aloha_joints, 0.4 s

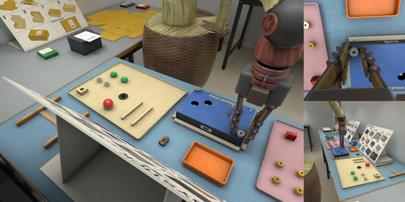R joints -56 25 31 80 1 44 44, 373 523 62, -1 0 -100, 21 -98 -1, 25. Torso joints 247. Camera 764 599 457, -51 -55 -66, -72 69 -1
[-0.986, 0.429, 0.549, 1.396, 0.012, 0.761, 0.769, 0.19, 0.247]

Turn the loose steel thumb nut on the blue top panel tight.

[-0.986, 0.435, 0.546, 1.390, 0.003, 0.771, -0.222, 0.19, 0.247]
